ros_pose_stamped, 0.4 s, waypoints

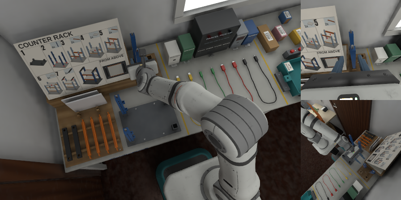R 652 134 1076, 80 -5 -60, -7 -100 0, 44. Camera 206 235 1894, 30 -10 -95, -35 -94 -1
pose: {position: {x: 0.6522, y: 0.1338, z: 1.0761}, orientation: {x: 0.894, y: -0.032, z: 0.446, w: 0.014}}
gripper: {position: 0.0436}

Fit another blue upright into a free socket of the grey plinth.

pose: {position: {x: 0.6593, y: 0.1248, z: 1.0704}, orientation: {x: 0.894, y: -0.033, z: 0.446, w: 0.015}}
